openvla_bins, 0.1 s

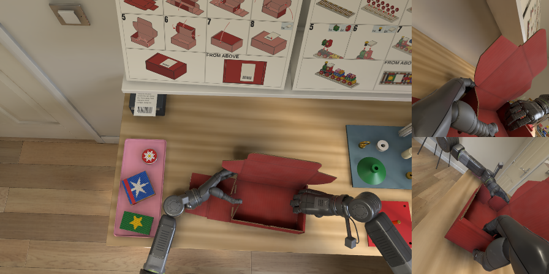R 313 242 1112, -11 31 95, -97 -24 -3, 10, tips 15 35 123, 21 59 124, 4 60 125, -12 59 122, -27 60 110. L 112 172 1109, 97 25 -1, -24 92 -30, 83, tips 24 -9 125, 21 -104 121, 4 -111 119, -12 -116 116, -27 -110 98. Base. Camera 1163, -1 -33 -94

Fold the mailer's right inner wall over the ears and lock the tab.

128 128 128 127 128 129 0 128 128 128 128 128 128 128 128 128 128 128 128 128 128 128 128 128 128 130 127 127 182 128 129 128 128 128 128 128 127 129 128 130 129 128 130 130 128 128 128
